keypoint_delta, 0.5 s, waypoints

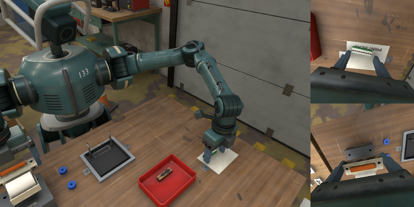R -368 474 346, 0 100 0, 74 0 67, 99. L 203 566 484, -1 100 3, 81 -1 59, 66. Base. Camera 586, 0 59 81, 100 0 0

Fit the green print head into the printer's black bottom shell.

R500499500507501507493501493 L500494501500501499501500498
